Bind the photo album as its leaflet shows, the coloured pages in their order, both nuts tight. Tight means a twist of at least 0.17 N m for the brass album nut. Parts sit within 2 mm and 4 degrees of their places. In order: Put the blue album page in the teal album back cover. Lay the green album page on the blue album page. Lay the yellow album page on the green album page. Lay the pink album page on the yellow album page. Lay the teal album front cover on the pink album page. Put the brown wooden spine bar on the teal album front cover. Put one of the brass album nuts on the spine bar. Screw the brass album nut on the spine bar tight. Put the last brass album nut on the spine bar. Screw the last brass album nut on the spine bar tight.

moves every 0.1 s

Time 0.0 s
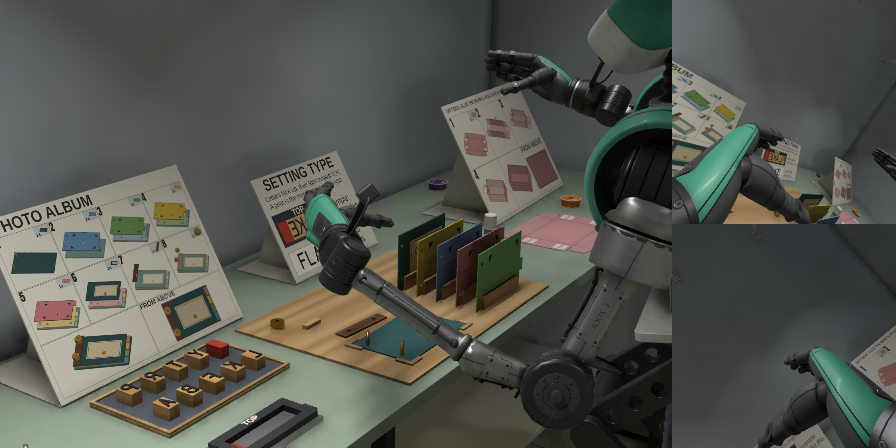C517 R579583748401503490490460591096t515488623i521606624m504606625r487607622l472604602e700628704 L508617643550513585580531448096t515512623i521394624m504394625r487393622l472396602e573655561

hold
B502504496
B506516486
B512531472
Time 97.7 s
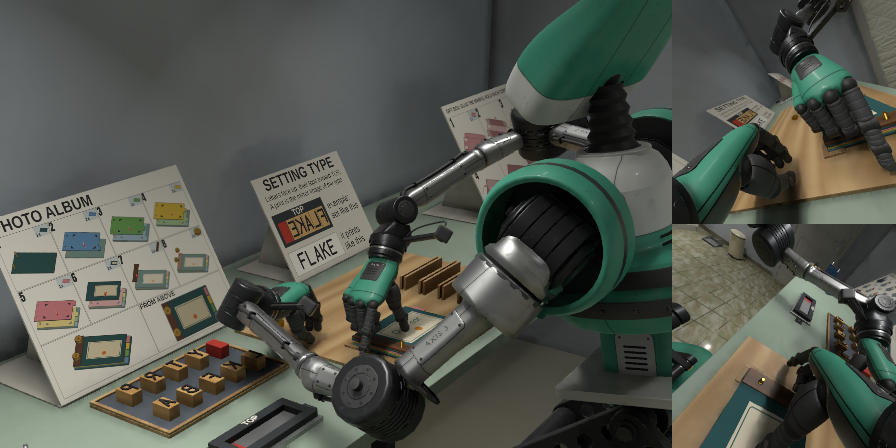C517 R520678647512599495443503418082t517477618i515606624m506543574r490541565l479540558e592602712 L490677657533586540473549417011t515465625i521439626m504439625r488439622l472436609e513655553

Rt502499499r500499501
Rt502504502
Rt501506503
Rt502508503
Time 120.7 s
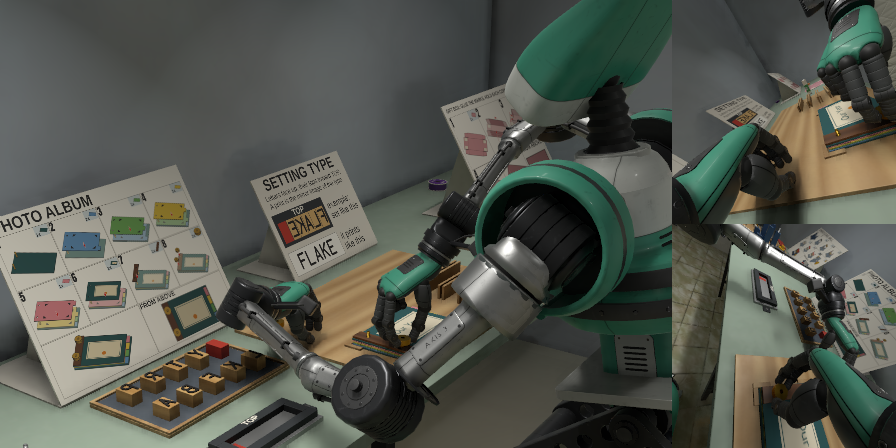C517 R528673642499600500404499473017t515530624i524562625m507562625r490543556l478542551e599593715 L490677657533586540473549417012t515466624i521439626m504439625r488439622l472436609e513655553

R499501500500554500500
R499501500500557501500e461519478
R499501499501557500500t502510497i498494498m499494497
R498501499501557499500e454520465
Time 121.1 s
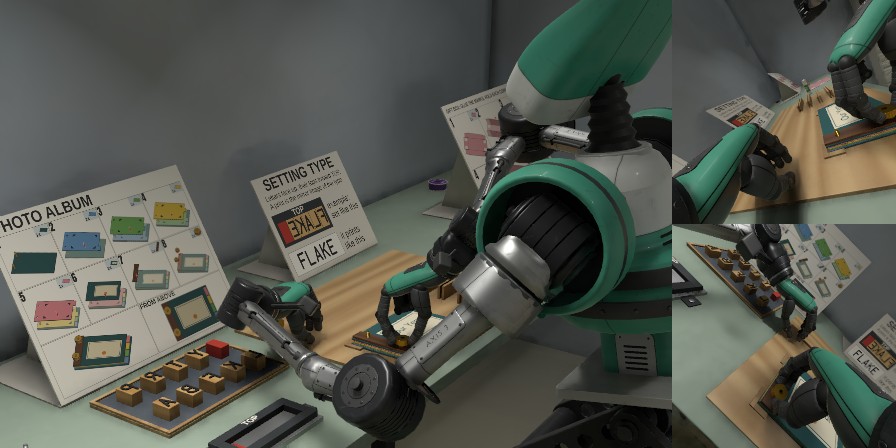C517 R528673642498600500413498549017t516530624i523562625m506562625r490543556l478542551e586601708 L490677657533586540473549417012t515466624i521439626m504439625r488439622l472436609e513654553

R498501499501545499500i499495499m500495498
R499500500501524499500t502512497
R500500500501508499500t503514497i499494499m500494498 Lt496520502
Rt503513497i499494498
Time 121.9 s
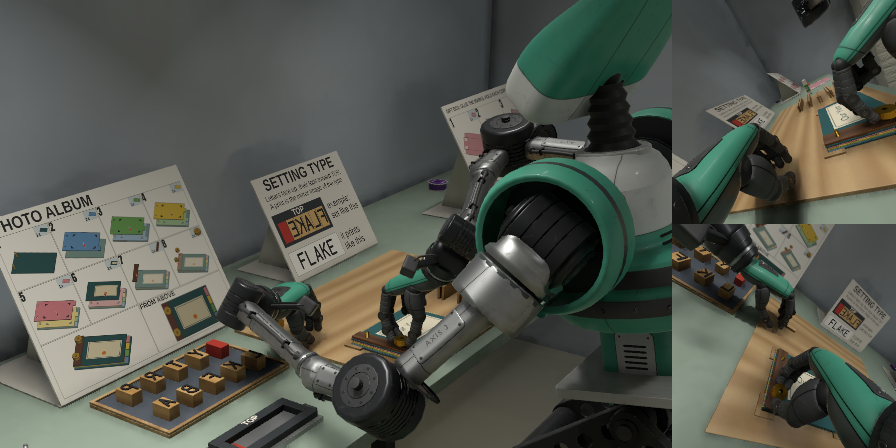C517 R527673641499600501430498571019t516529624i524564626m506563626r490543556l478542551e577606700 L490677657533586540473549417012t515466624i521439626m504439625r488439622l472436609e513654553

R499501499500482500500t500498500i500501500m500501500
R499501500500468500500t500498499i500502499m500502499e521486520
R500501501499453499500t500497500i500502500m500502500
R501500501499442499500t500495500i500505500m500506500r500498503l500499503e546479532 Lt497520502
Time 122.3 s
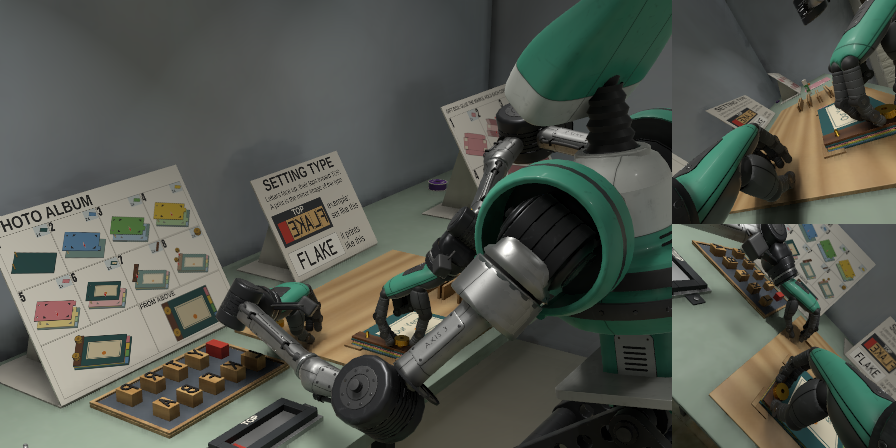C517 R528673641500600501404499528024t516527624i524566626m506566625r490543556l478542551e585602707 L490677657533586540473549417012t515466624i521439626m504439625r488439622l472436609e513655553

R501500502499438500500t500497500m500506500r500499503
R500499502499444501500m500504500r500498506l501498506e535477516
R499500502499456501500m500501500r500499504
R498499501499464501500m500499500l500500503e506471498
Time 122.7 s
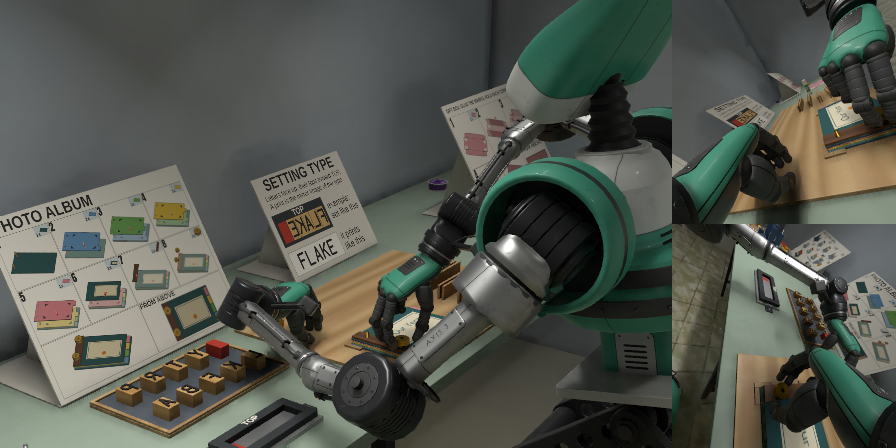C517 R528673642499600500409499458031t516524624i524570626m506571625r490541562l478539557e598593715 L490677658533586540473549417013t515467623i521439626m504439625r488439622l472436609e513654553

R499500501499468500500r500500502l500500502
R497499502499470500500r500500502
R496499502499474500500r500500502e496491496
R496500501500476500500r500500502l501500501e502522507 Lt497519503
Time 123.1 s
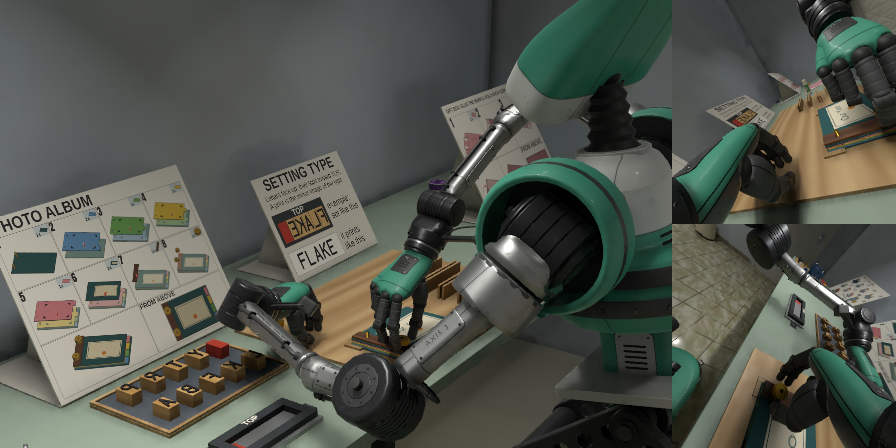C517 R528673642499600499433499426030t516524624i524570626m506570625r490541564l478539558e597583712 L490677657533586540473549417012t515466623i521439626m504439625r488439622l472436609e513654553

R499501501500475500500e507543513
R500501501500474500500e505546510
R499500502500468500500r500499501
R499501501500459499500
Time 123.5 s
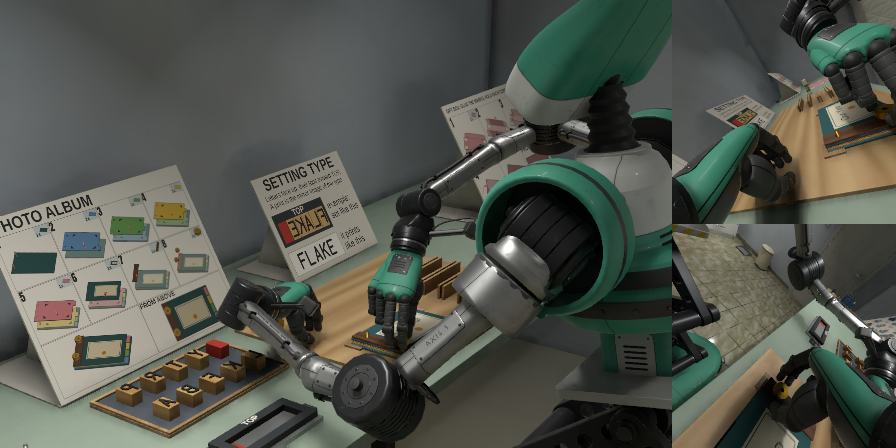C517 R528673642500600499468499405030t516524624i524570626m506570625r490540566l479539559e598600715 L490677657533586540473549417012t515467624i521439626m504439625r488439622l472436609e513655553

R498501501500450500500
R497501500500443500500e462518477
R497500500500440500500
R497499499500438499500e453504462
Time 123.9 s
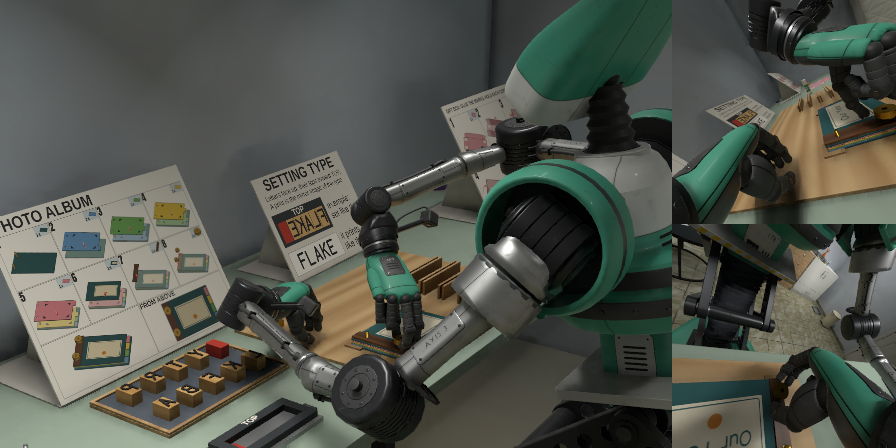C517 R527673642500600498545498411030t516524624i524570626m506570625r490540566l479539559e584608707 L490677657533586540473549417012t515466624i521439626m504439625r488439622l472436609e513655553

R497500499501438500500 Lt497519503
R498500499501437500500e460496457
R498501499502437500500 Lt497518503
R498500500502438500500e472490461
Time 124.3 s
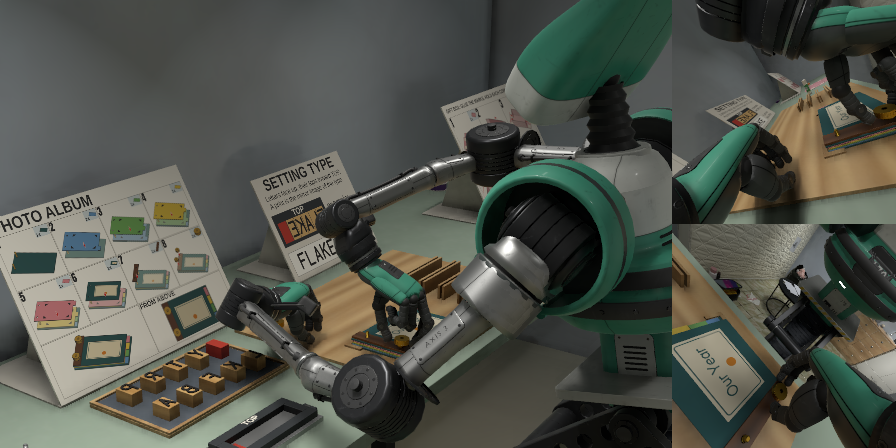C517 R527673642501600498597498477030t516524624i524570626m506570625r490540566l479539559e569608691 L490677657533586540473549417012t515466624i521439626m504439625r488439622l472436609e513655553

R498500500502445500500
R498500501502466501500
Lt496519503
hold
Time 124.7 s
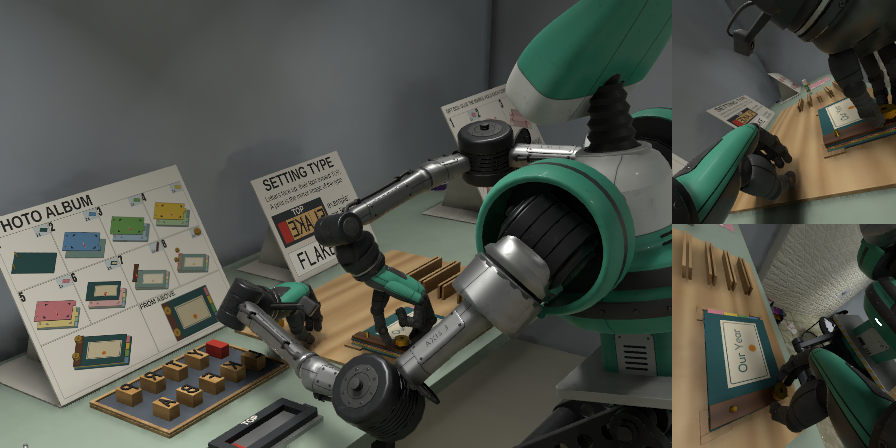C517 R527672642501600499598499517030t516524624i524570626m506570625r490540566l479539559e564606683 L490677657533586540473549417012t515466624i521439626m504439625r488439622l472436609e513654553

hold
R498500501501500500500
Ri500498500m500499500 Lt496520502
R499501501500501500500t499503501i500494500m500495500
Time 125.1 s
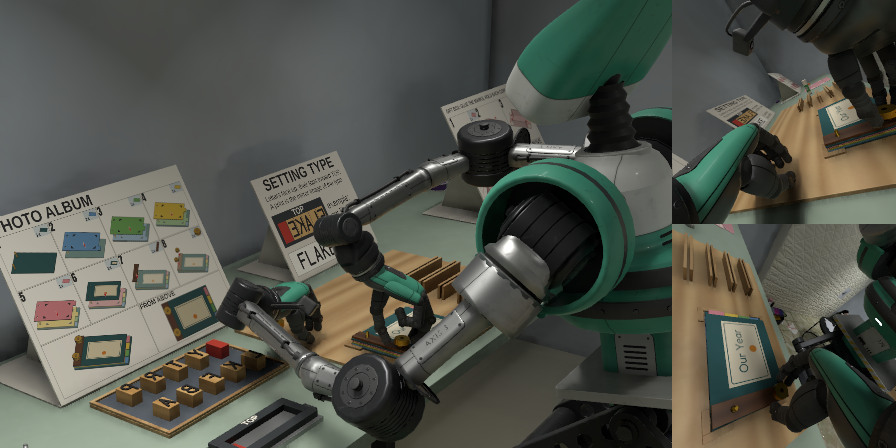C517 R526672642501600500598499517030t516524624i524569626m506569625r490540566l479539559e564606683 L490677657533586540473549417012t515466625i521439626m504439625r488439622l472436609e513654553

R500502500500502500500
R500502500500506500500t500504500i500494500m500495500
R499501500500511500500t500505500i500498500m500496500
R499501501500526500500t500505499i499497499m500498499e506502511
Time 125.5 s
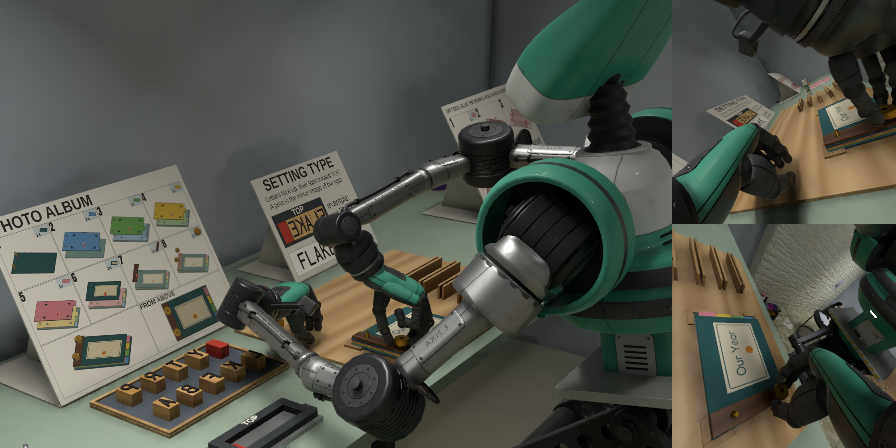C517 R527673642501600500600499506020t515529625i524564626m506565626r490540566l479539559e565606684 L490677657533586540473549417012t515466625i521439626m504439625r488439622l472436609e513654553

R499501502500542500500t501510497i499494498m500495498r500500497l500500498
R499501502499553500500t501509497e520506530
R500501502499557500500t502509497i499493498m500495498r500500497l501500497 Lt496521502
R500501502499558500500t502511496i498492497m500494497r500500497e533503538
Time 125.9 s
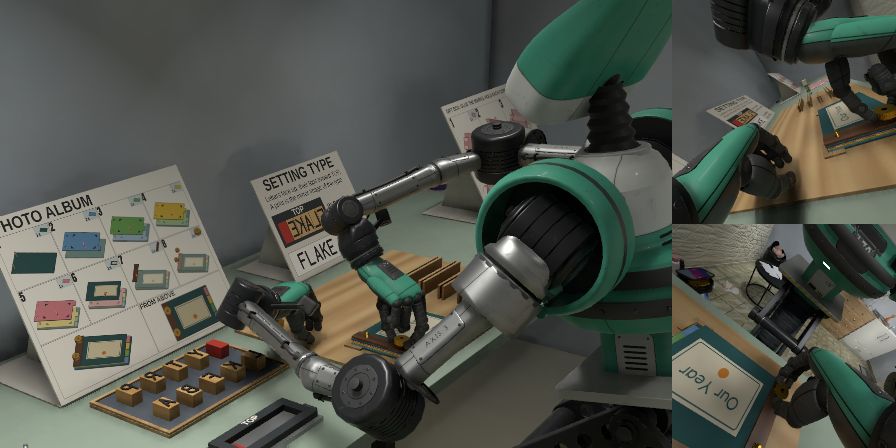C517 R527673642501600500578499437018t515531624i524563625m506564625r490540563l479539557e572608695 L490677657533586540473549417012t515466624i521439626m504439625r488439622l472436609e513654553

R500501501499558500500t502512496m500493497l501501498 Lt496521501
R500500501499558500500t502514496r500500497l500500498e541497537
R501500501499557500500t502516495i499491497m499492497l500500498
R501500501499557500500t502518494i499490497r500501497l500500498e543487529
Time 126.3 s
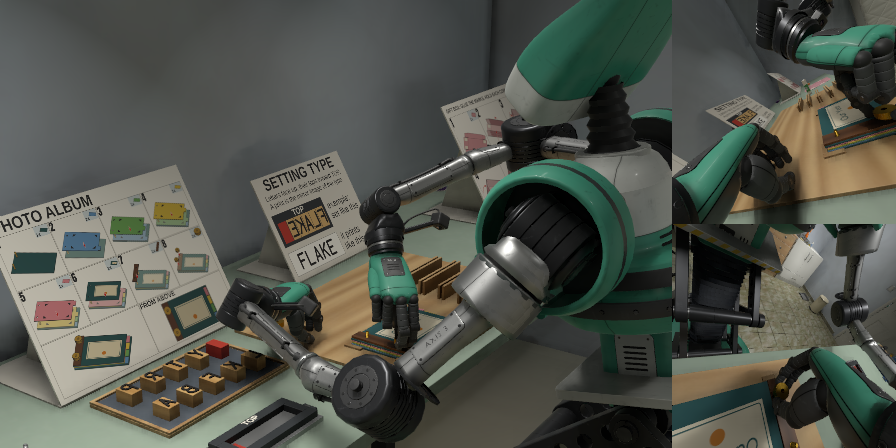C517 R527673642501600499509499400017t515532623i524563625m506564625r490540560l479540554e587608709 L490677657533586540473549417012t515467623i521439626m504439625r488439622l472436609e513655553

R501500501500557501500l500501498
R500500500500550501500t503517495r500501498l500501498e526469513 Lt496520503
R500500499499539501500t503516495r500501498 Lt497519503
R499500499499531501500t503515495i498491497l500501499e505467499 Lt497519503
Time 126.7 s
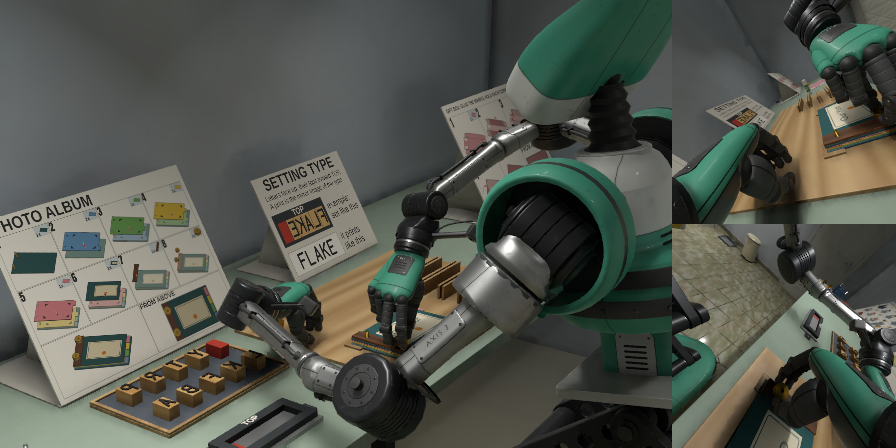C517 R528673642500600499452499413016t515532623i524563625m506564625r490541557l478541552e598597715 L490677658533586540473549417013t515467623i521439626m504439625r488439622l472436609e513654553

R500500499499528500500m500493497r500501499l500501499e499463494
R500500499500527500500i498492498r500501499 Lt497519503
R501500499500527499500t502515496m500494498r499501499
R501500499500527500500t502514496r499501499
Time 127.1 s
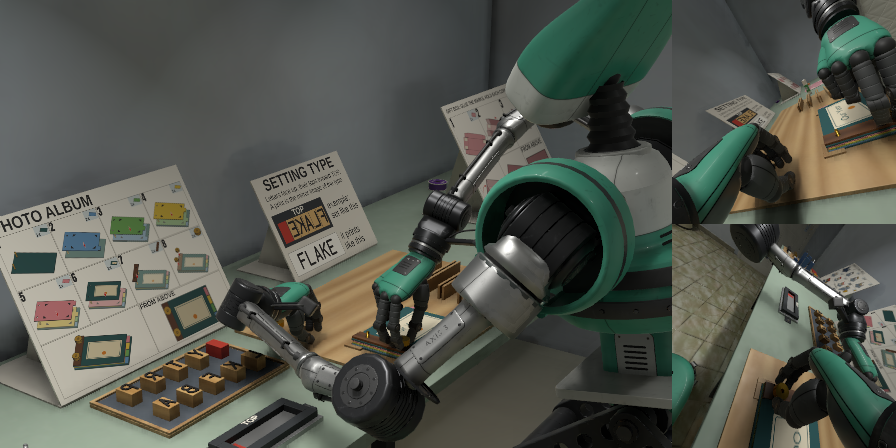C517 R528673642499600499419499441017t515532624i524563625m506564625r490542556l478542551e598586713 L490677657533586540473549417012t515466623i521439626m504439625r488439622l472436609e513654553

R500500500500527500500 Lt497519503
R499501500500532500500t502513496r500501500
R499501500500544499500t502512496e487526497
R498500500500554500500i499493498m500495498
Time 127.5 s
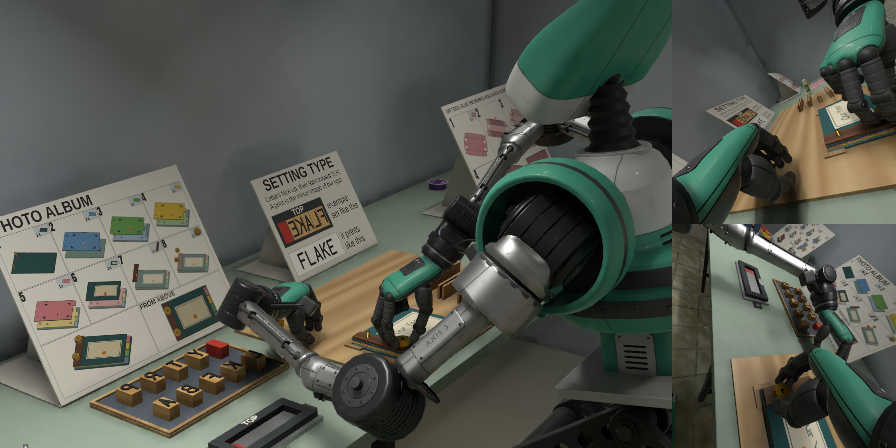C517 R528673641499600499401499488017t515531624i524563625m506564625r490543556l478542551e597595714 L490677657533586540473549417012t515466624i521439626m504439625r488439622l472436609e513654553

R498500499501558500500t502511497e460520479
R498500499501558500500
R498500499501558500500e454519466
R499500500501548499500
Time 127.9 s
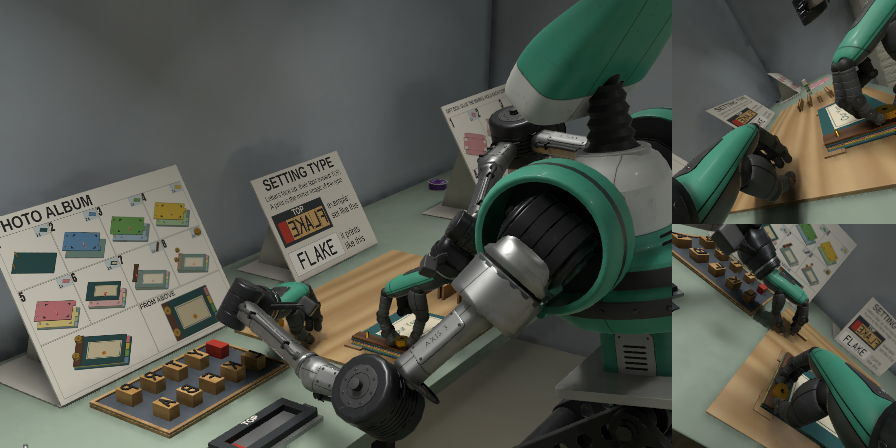C517 R527673641498600500422498563017t515531624i524563625m506564625r490543556l478542551e581603704 L490677657533586540473549417012t515466624i521439626m504439625r488439622l472436609e513654553

R499500500501527499500
R500500500 Lt497519503
Rt502509497i499495498m500496498
Rt502507498i499496499m501497499
hold
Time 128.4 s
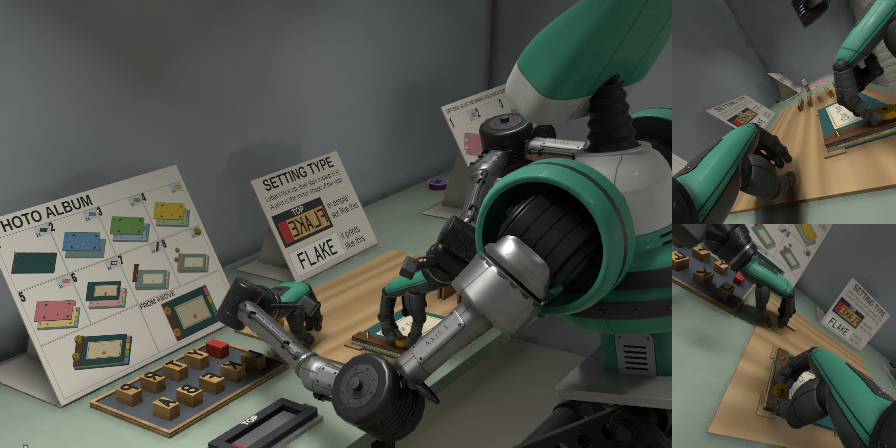C517 R527673641499600501432498573018t515531624i524563625m506564625r490543556l478542551e576606700 L490677657533586540473549417012t515466624i521439626m504439625r488439622l472436609e513654553

Rt501504499i499497499m500498499
R499500500500498500500t500501500i500499500m499499500
R499500500500492500500t500499500i500501500m499500500
R500500501500483500500t500499500i500501500m500501500 Lt496519502
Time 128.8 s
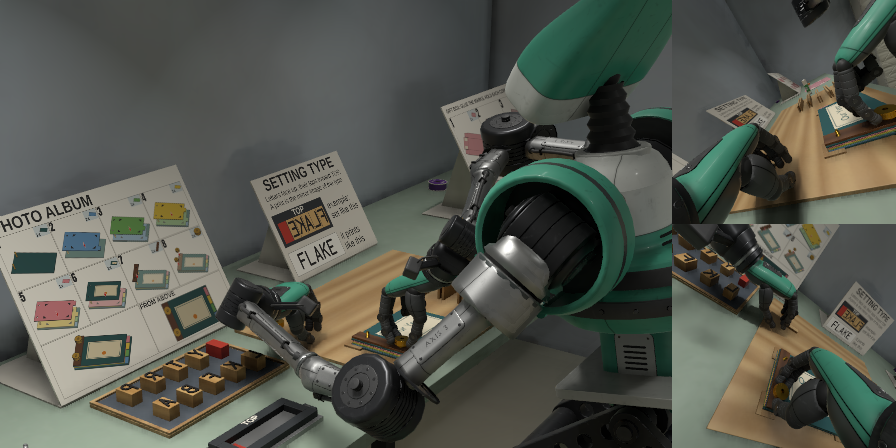C517 R527673641498600501427498568020t514530624i524564626m505565625r490543556l478542551e577606701 L490677657533586540473549417012t515466624i521439626m504439625r488439622l472436609e513654553

R500500501500470500500t500498500i500502500m500502500e521486519
R500501502500454499500t500497500i500503500m500503500
R500501502500443499500t500497500i500503500m500504500e544479531
R501501502499438500500i500503500m500502500
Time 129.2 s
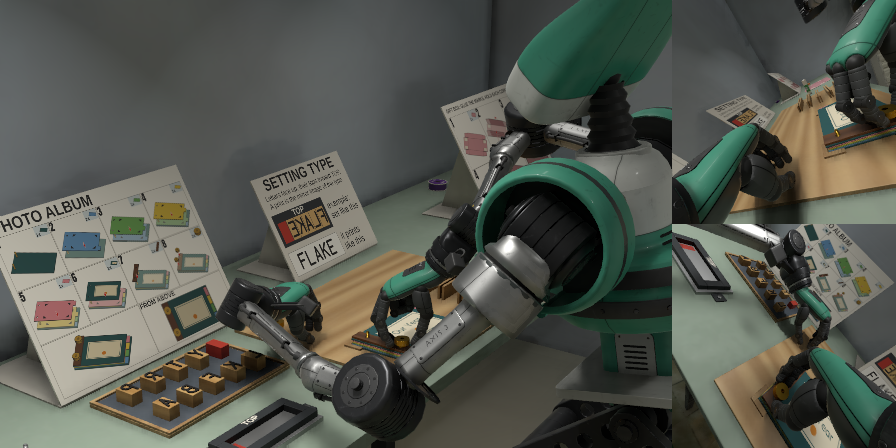C517 R528673641499600501400499509026t514527624i524568626m506569625r490543556l478542551e589600710 L490677657533586540473549417012t515466624i521439626m504439625r488439622l472436609e513654553

R501500501499443500500t500498500r500500503l500500503e536477518
R499499502499454501500t500498500i500502500r500499504l501498505
R498499501498463501500m501501500r500498507l500499503e508470499
R499500501498467500500r500499504l501498505
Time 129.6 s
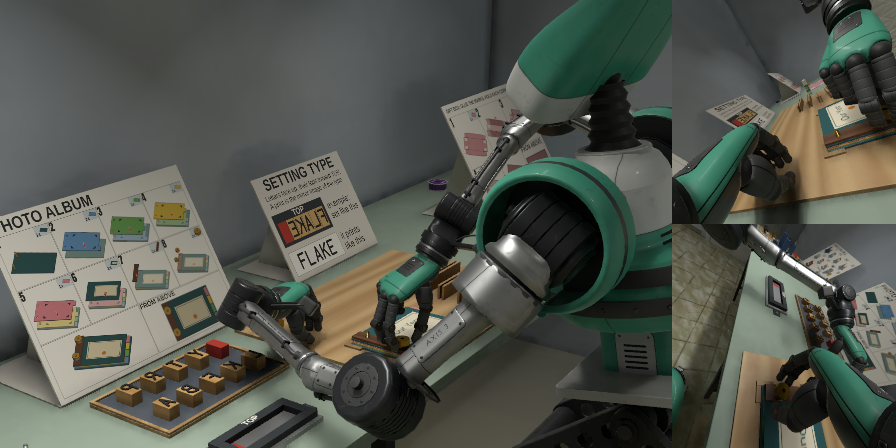C517 R528674641499600500414499448030t514525624i524570626m506570625r490541562l478540555e598590714 L490677657533586540473549417012t515466624i521439626m504439625r488439622l472436609e513654553

R498499502499471500500r500500503
R496499502500475500500r500500502e493487493
R496500502500477500500r500500502l500500502e502517506
R498501501500476500500t501499501e506540513 Lt497520503
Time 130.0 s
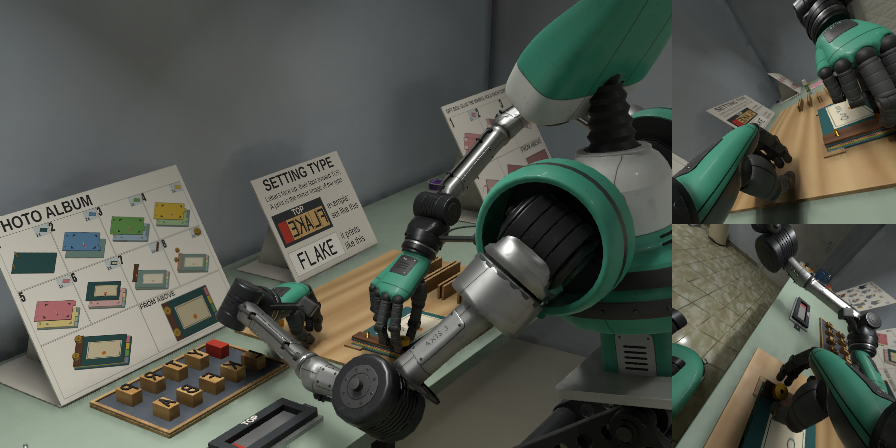C517 R528673642499600499438499422030t514524624i524570626m507570625r490541565l478539559e596585712 L490677657533586540473549417012t515466624i521439626m504439625r488439622l472436609e513654553

R500500502499476500500r500499501e507545512
R500502501500473499500r500499501e501543506
R498501501500464500500
R498501501500454500500
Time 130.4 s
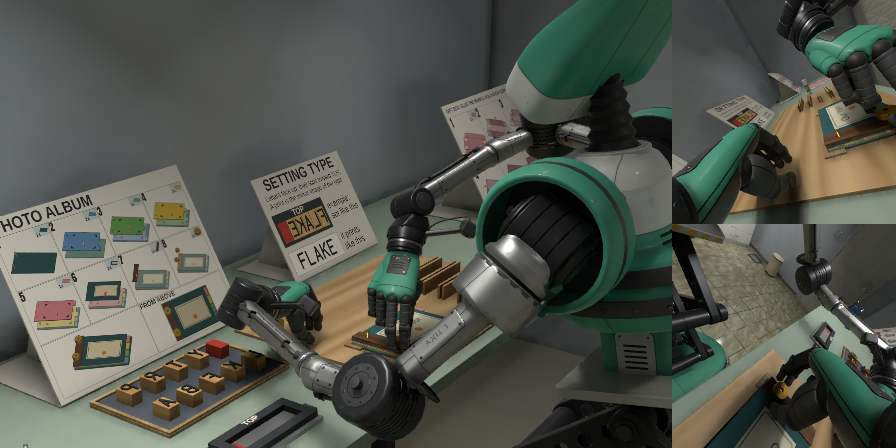C517 R528673642500600499478499403031t515524625i524570626m507570625r490541566l478539560e597601714 L490677657533586540473549417012t515466625i521439626m504439625r488439622l472436609e513654553

R498501501500446500500e465521480 Lt496519502
R497500500500441500500
R497500499500438500500e453506465
R497500499501437500500
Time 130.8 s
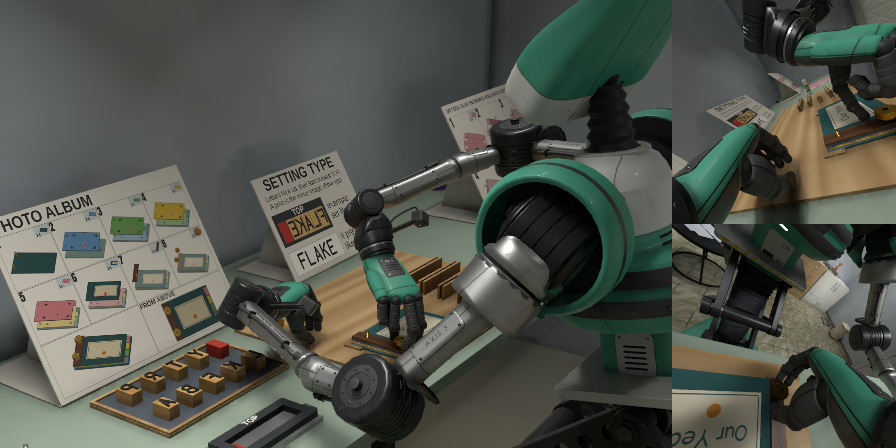C517 R527673642500600498556498417031t515524625i524570626m507570625r490540566l478539560e582609705 L490677657533586540473549417012t515466624i521439626m504439625r488439622l472436609e513654553

R497500500501437500500e458497457 Lt496520502
R498501500502438500500
R498501500502438500500e470492460
R498500499502439500500
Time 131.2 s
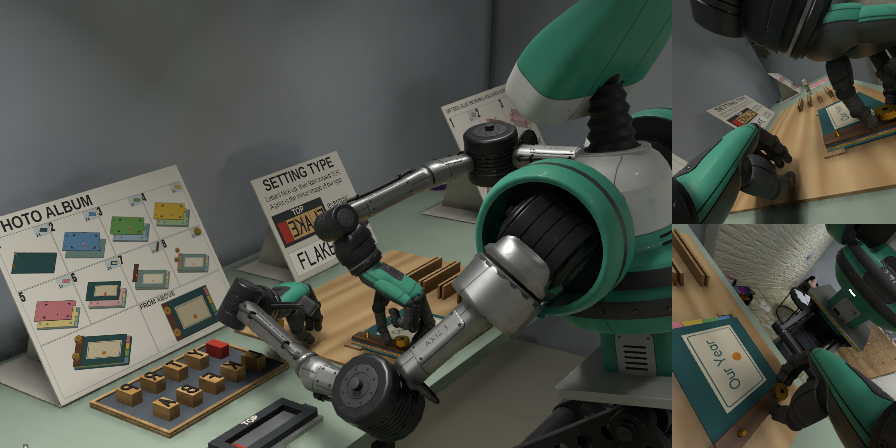C517 R527673642502600498599498490031t515524625i524570626m507570625r490540566l478539560e568608689 L490677657533586540473549417012t515466624i521439626m504439625r488439622l472436609e513654553

R497499500502457500500 Lt496520502
R498500501502480501500
hold
hold
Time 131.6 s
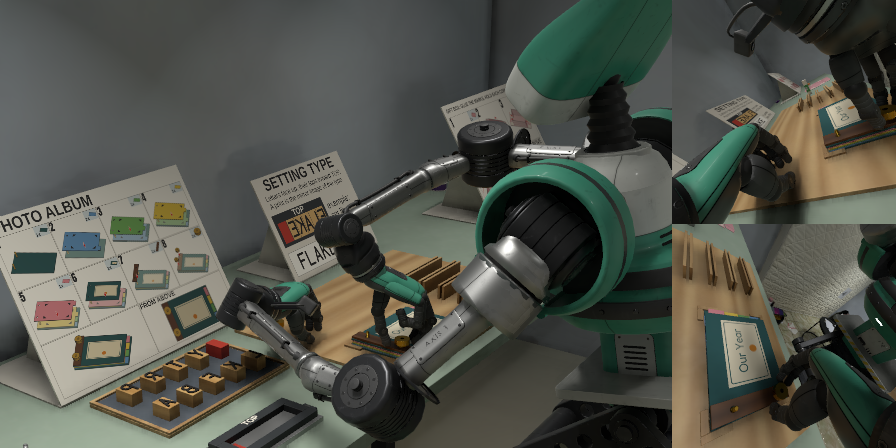C517 R527673642501600500598499518031t515524625i524570626m507570625r490540566l478539560e564606683 L490677657533586540473549417012t515466624i521439626m504439625r488439622l472436609e513655553

hold
hold
R499501500500501500500t500506500i500495500m500495500
R500502501500503500500i500494500
R500501501500508500500t500506500i500494500m500495500e501499502
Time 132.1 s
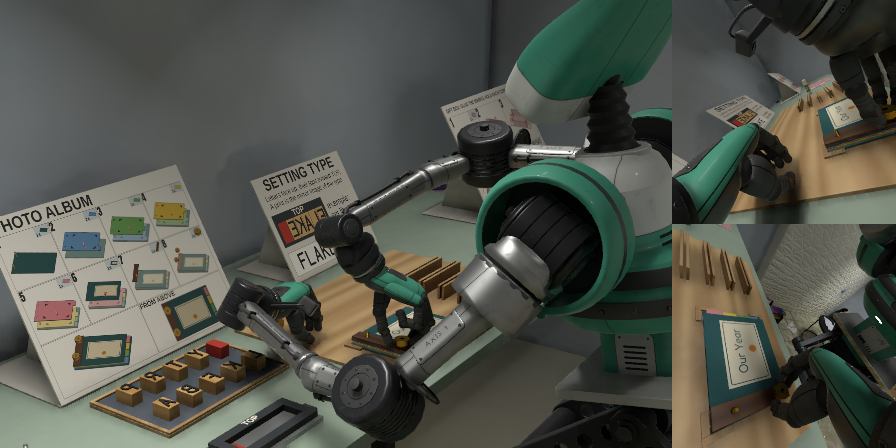C517 R527673642501600500599499515022t515529625i524565626m507566625r490540566l478539560e564606684 L490677657533586540473549417012t515466624i521439626m504439625r488439622l472436609e513655553

R499501501500515500500t500502500i500499500m500499500 Lt497520502
R499500501500531500500t500506498i499497499m500497499l501500499
R499501501500546500500t501512496i499495498m499495497r500500497l501500497e515507524
R500501502499555499500
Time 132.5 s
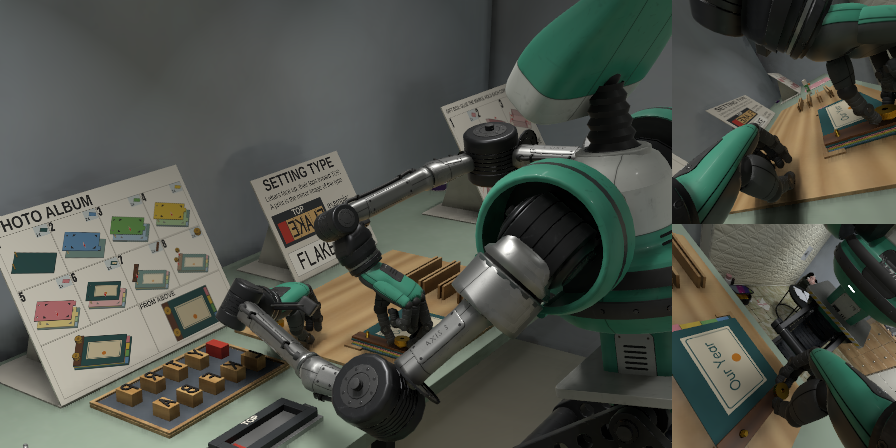C517 R527673642501600501594499467017t515532624i524564625m506565625r490540564l479539558e567608689 L490677657533586540473549417012t515466623i521439626m504439625r488439622l472436609e513654553

R500501502499557500500t502511497i499494498m500495498r500500497l501500497e529503537
R501500502499558500500t502514496i499492498m500493498r500500497l501500498
R501500501500558500500t503517494i498491497m500491497l501500498e539498538
R501501501499557500500t503518494i498490497m500490497r500500497l500500498
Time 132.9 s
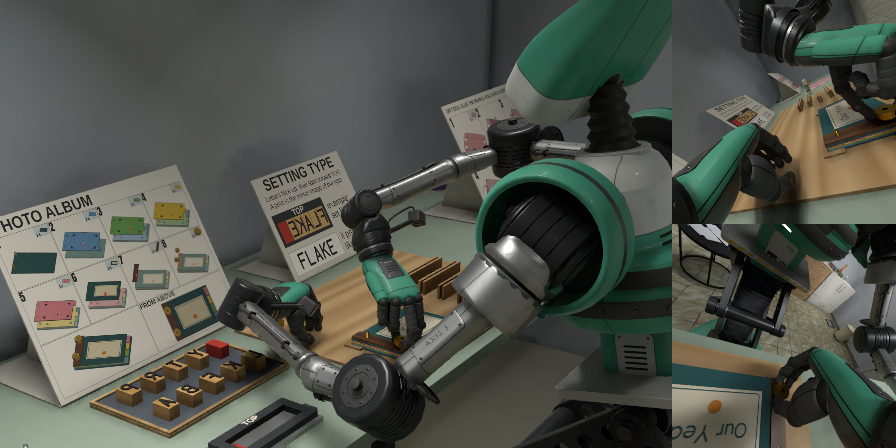C517 R527674642501600500541500409016t514533624i524563625m506565625r490540561l479539555e580608704 L490677657533586540473549417012t515466623i521439626m504439625r488439622l472436609e513654553

R500501501499557500500t503517494l500500498e543491532
R501500500499558501500m500491497r500501497l500500498
R500500500499556501500t503515495i499491498l500501498e535474520 Lt497519503
R500500500499545501500m499492497r500501498e523468511
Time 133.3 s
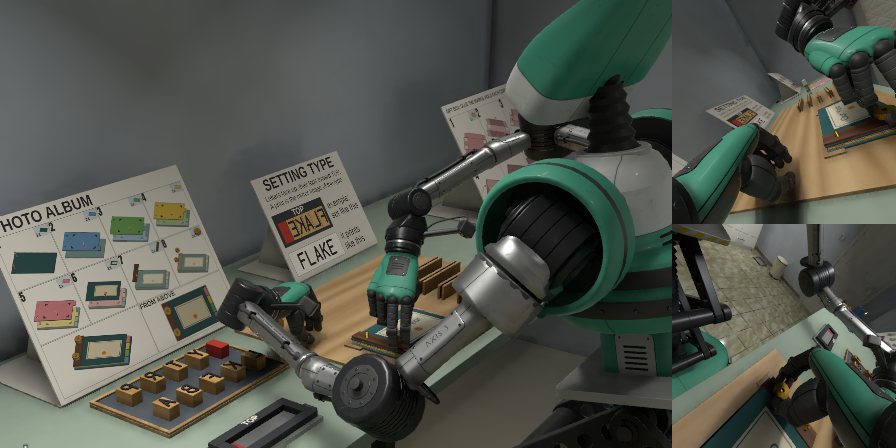C517 R528674642500600499465499406016t515532624i524563625m507565625r490541558l479540552e596602714 L490677657533586540473549417012t515467624i521439626m504439625r488439622l472436609e513655553

R500500500499534500500t503514496r500501498l500501499
R500500499500529500500i498492498l500501499
R500500499500528500500t502512497i498493498m500494498r499501499e497461492
R500500499500526500500t502512497r499502499l500501499
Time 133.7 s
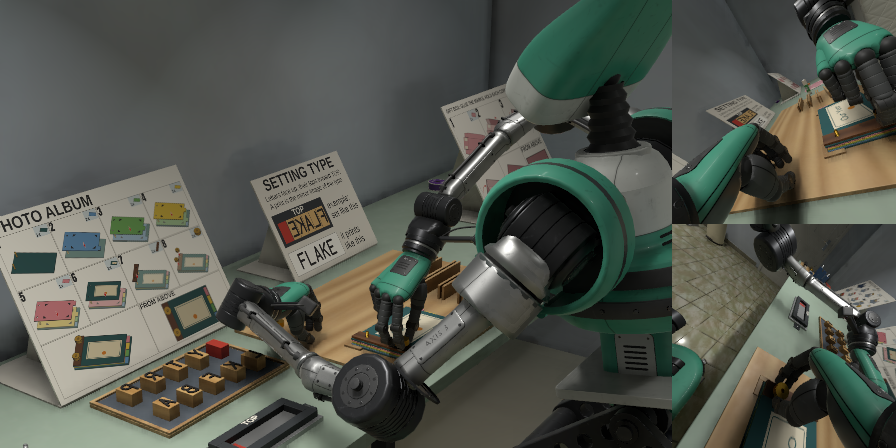C517 R528674642499600499431499428017t515532624i524563625m506564625r490542556l478541551e598589714 L490677657533586540473549417012t515466624i521439626m504439625r488439622l472436609e513654553

R501500499499525500500t502511497i499494498m500495499
R500500499499525500500t502510497
R500500500500526500500t502509497i499495498m500496498
R499501500500531499500t502508498i499496499m500496498e498523504
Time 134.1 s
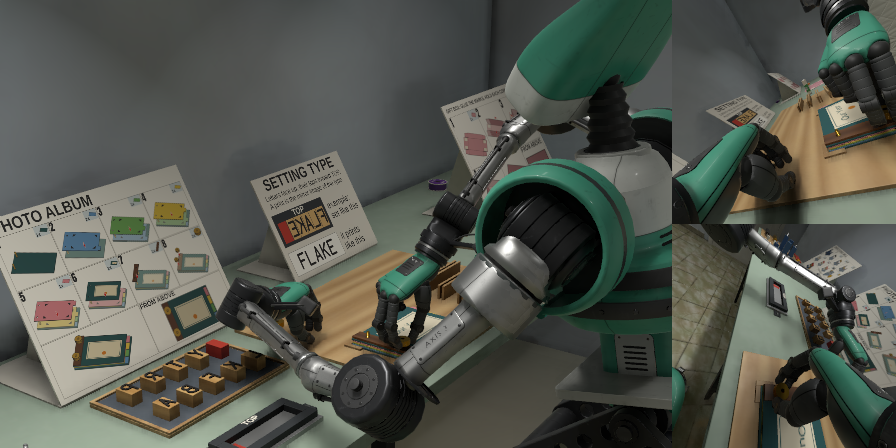C517 R528674642499600499410499456017t515532624i524563625m506565625r490543556l478542551e598589714 L490677657533586540473549417012t515466624i521439626m504439625r488439622l472436609e513655553

R499501500500542499500
R498500499500552500500t502510497i499494498m500495498e475524490
R498500499501557500500t502511497
R498500499501558500500e455519471
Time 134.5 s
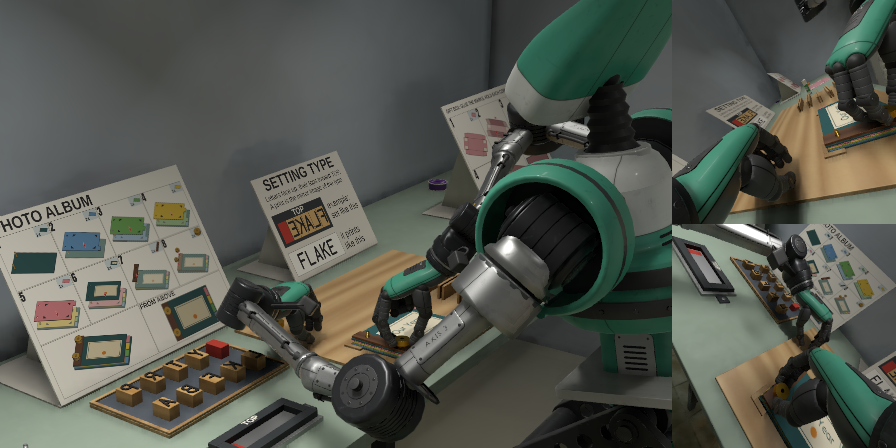C517 R528673641499600499401499516017t515532624i524563625m506565625r490543556l478542551e590598711 L490677657533586540473549417012t515466624i521439626m504439625r488439622l472436609e513655553

R498500499501558500500m500494498
R498500500501550500500t503512496e463518468
R500500500501529499500
Ri498494498
